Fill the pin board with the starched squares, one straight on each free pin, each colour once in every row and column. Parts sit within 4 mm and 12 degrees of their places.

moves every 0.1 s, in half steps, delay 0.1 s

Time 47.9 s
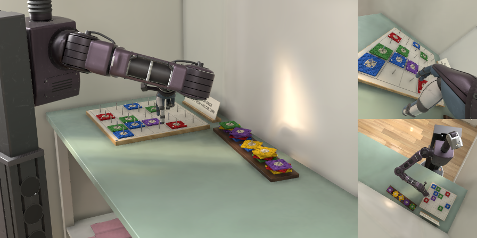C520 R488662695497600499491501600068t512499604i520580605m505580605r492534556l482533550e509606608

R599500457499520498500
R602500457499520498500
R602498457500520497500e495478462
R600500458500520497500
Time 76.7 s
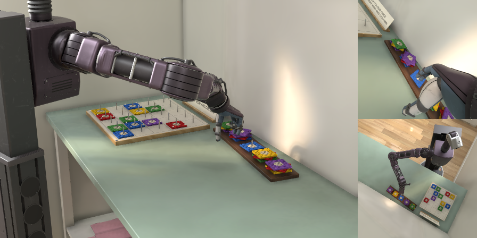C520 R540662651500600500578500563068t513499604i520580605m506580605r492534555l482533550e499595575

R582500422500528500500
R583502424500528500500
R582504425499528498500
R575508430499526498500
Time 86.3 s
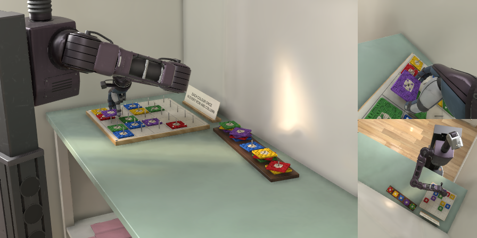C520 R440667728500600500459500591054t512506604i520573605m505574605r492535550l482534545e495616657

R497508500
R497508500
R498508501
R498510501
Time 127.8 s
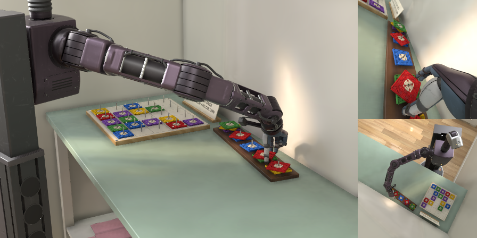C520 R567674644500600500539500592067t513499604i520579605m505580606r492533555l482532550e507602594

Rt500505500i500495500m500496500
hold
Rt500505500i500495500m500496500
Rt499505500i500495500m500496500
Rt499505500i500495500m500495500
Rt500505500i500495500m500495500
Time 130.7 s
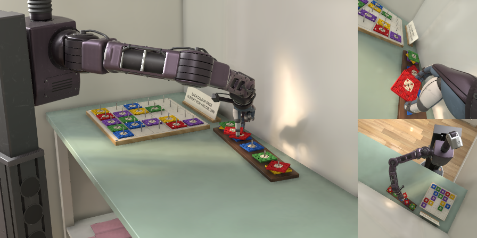C520 R541662670499600500518500598055t513506604i520573605m505574605r492535549l482535545e509592595

R414500580500482500500
R416500582500482500500
R416498582501480502500
R414498583501480502500e508500567
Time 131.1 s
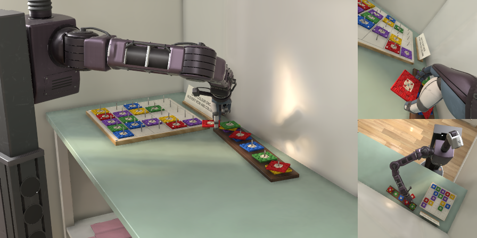C520 R524662687499600500504500600055t513506604i520573605m505574605r492535549l482535545e511592606

R416498582501480502500e506498574
R417498580500480500500e502496579
R416500582500480500500
R417500580500482500500
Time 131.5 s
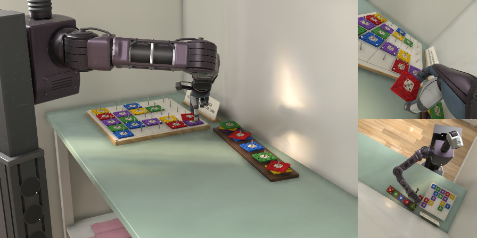C520 R507662704498600500490500599055t513506604i520573605m505574605r492535549l482535545e512592623

R417498580501482502500
R416498582501482502500
R417500580500482500500e475506586
R416504579500480500500e467508592
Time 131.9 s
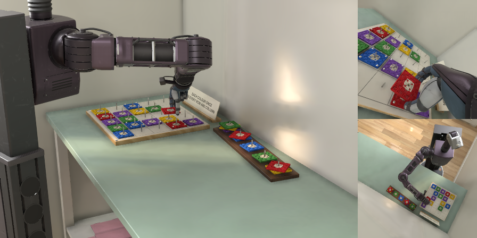C520 R491662721497600499477500597055t513506604i520573605m505574605r492535549l482535545e508594641

R419506576500480500500e463514583
R426510569501484502500t499506500e460520575
R443512555501488502500
R457512540500490500500
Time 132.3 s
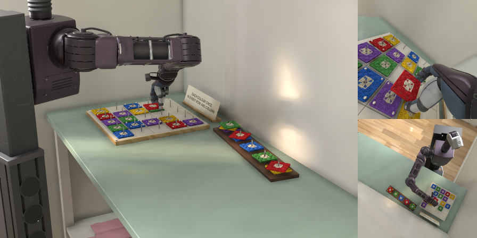C520 R475664737497600499464500593055t513506604i520573605m505574605r492535549l482535545e500597657

R471512525500494500500
R485510513502496499500
R492508506
hold
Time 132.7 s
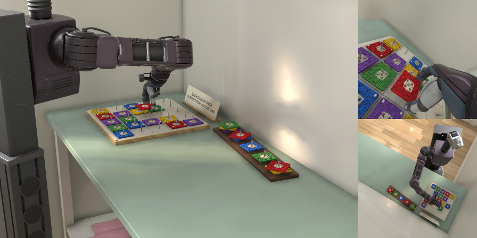C520 R470667742497600499460500592055t512506604i520573605m505574605r492535549l482535545e497600661

hold
hold
R497500500500500503500
R498502501497500507500
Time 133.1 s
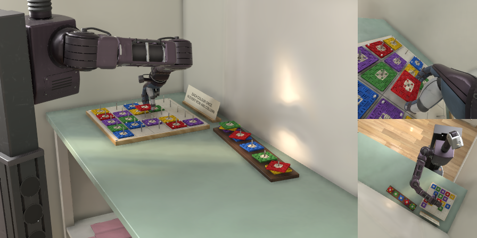C520 R470667742496600499460500592055t512506604i520573605m505574605r492535549l482535545e497600661

R498506501
R497506500t501506500
R497508500
R497510500
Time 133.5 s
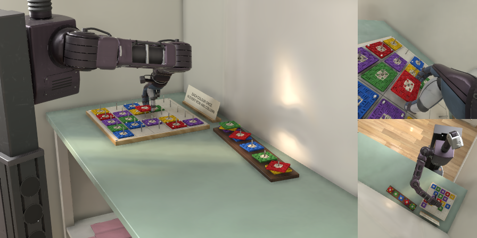C520 R470669742494600498460500592055t512506604i520573605m505574605r492535549l482535545e496602662

R497510500
R497508500
hold
hold
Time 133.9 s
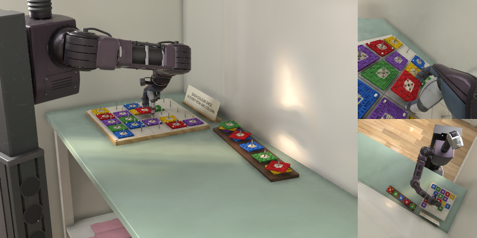C520 R470670742494600498460500592055t513506604i520573605m505574605r492535549l482535545e496604662

hold
R497508500
R498514501
R498514501
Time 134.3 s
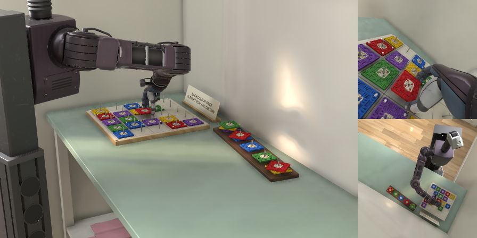C520 R470672742494600498460500592055t513506604i520573605m505574605r492535549l482535545e495605662

R499508498
hold
R499500498
hold
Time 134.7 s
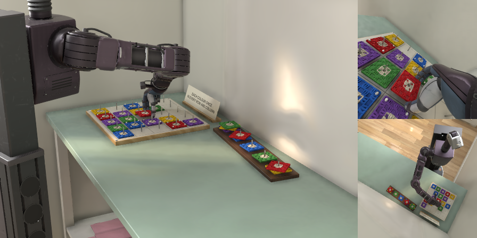C520 R470673742494600498460500592055t513506604i520573605m505574605r492535549l482535545e495606662

hold
Rt500503500i500498500m500498500
R497496500t499500500i500499500m500499500
R497492500t500498500i500502500m500502500
R498490501t500496500i500505500m500505500
R497484500t500493500i500508500m500507500r500500501l500500501
R497478500t500495500i500506500m500505500r500499503l500499503
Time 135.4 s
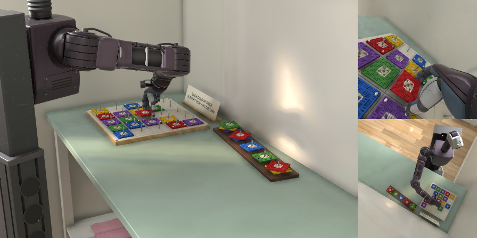C520 R470672742494600498460500592061t512503604i520576605m505577605r492535549l482535545e496604662

R497470500i500502500m500502500r500498503
R499466498r500498503l500500502e509470499
R511470485500504500500r500500502l500500501e518468485
R526478467499508498500r500500502l500500501
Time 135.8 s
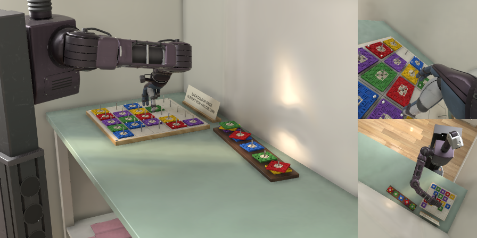C520 R471666742494600498460500592069t512499604i520580605m505580605r492533553l481534548e498599660

R544482447499512498500
R556484434500514500500r500500501
R565490425500516500500r500501501l501499502
R570496419499516498500
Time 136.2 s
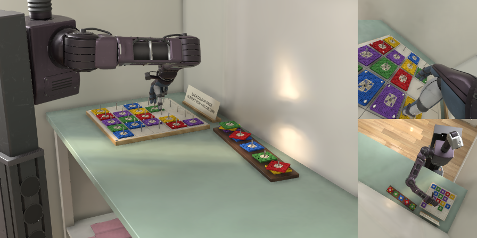C520 R481662730494600498469500595069t512499604i520580605m505580605r492533555l481534549e506595646

R572500415500518497500l501500501e531484409
R570500416500518497500e524484409
R572498418499518498500e518488414
R572500418499518498500e512492413
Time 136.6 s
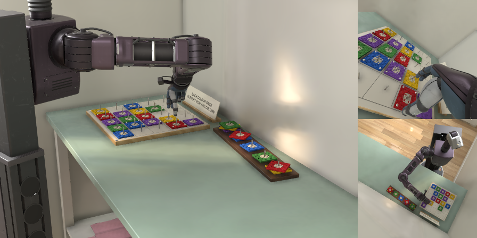C520 R496662712496600500482500598069t512499604i520580605m505580605r492534555l482533550e511592627

R572500418500518500500
R570498416500518500500
R570498416499518498500
R570500419499518498500
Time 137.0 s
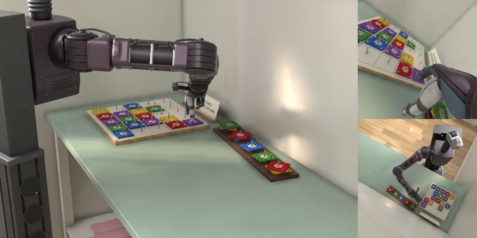C520 R511662695496600500495499600069t512499604i520580605m505580605r492534555l482533550e512592609

R572500418499518498500e489492429
R573500416499518498500
R572498418499518498500
R572498418499518498500
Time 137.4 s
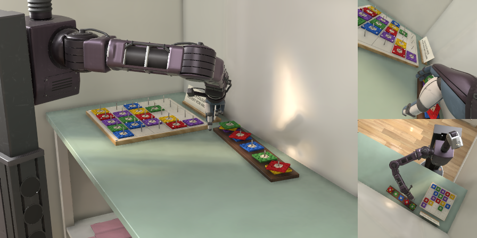C520 R527662677497600501508500600069t512499604i520580605m505580605r492534555l482533550e509591595

R572500418499518498500
R572500418499518498500
R572498418499518498500
R573498416500520497500
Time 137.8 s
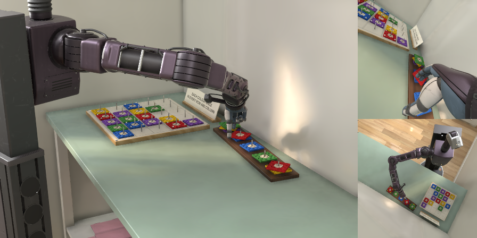C520 R542662659497600501521500598069t512499604i520580605m505580605r492534555l482533550e505592585

R572500418500518497500
R572500418498518497500e494498487
R573502419498518497500e499500498
R571504420499518498500
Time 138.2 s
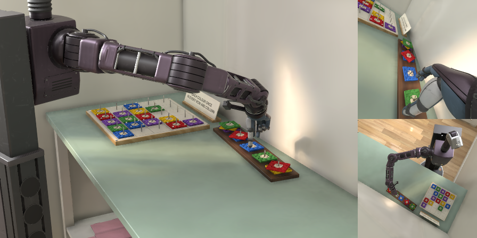C520 R558662641499600501534500594069t512499604i520580605m505580605r492534555l482533550e504593582

R565508425499518498500
R555510436499516498500
R541512454499510498500
R529514468499508498500
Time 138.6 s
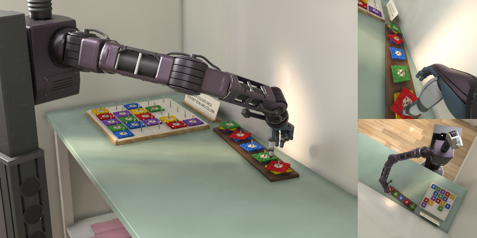C520 R571664626499600501545500589069t512499604i520580605m505580605r492534555l482533550e505596585

R516512481
R507508490
hold
hold
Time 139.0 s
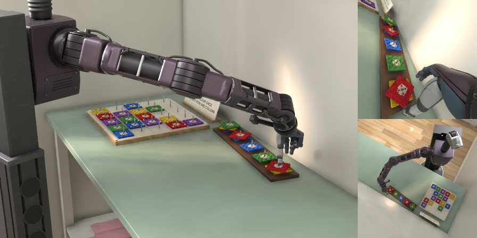C520 R574667622500600500547500588069t512499604i520580605m505580605r492534555l482533550e505598588

hold
hold
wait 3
R497510502500498500500
R498524504500494500500
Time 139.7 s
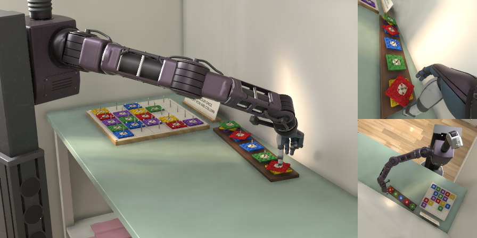C520 R574667622500600500547500588069t512499604i520580605m505580605r492534555l482533550e505599588

R498530504
R498530501
R497520500
R496512501
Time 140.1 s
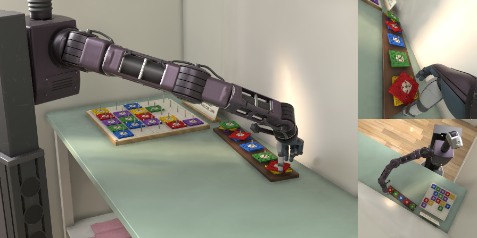C520 R574674623500600500545500589069t512499604i520580605m505580605r492534555l482533550e506603592

R496504501
hold
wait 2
Rt500505500i500494500m500495500
R498498501
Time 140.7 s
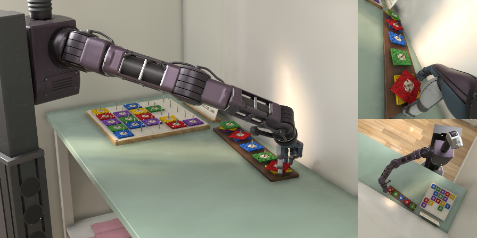C520 R574674623500600500545500589067t512499604i520579605m505579605r492534555l482533550e506604592

Rt500505500i500495500m500495500
Rt500505500i500495500m500495500
Rt500505500i500494500m500495500
Rt500505500i500499500m500495500
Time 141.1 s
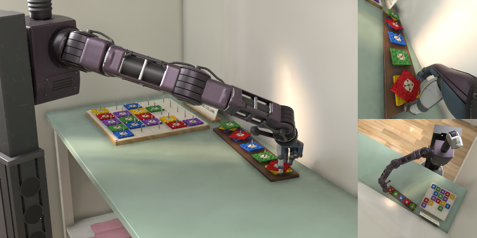C520 R574674623500600500545500589056t512505604i520573605m505573606r492534555l482533550e506604593

Rt500503500i500499500m500499499
Rt500507500i500497500m500498499r500500498l500500498
Ri500496500
Rm500496500r500500497l500500498
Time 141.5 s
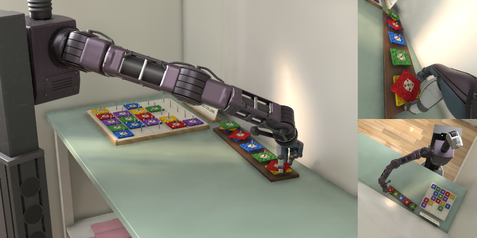C520 R574674623500600500545500589055t512506604i520573605m505573605r492534554l482533548e506604593

Ri500496500l500500498
hold
Rr500500498l500500498
R496494501
R496488501
R497482500
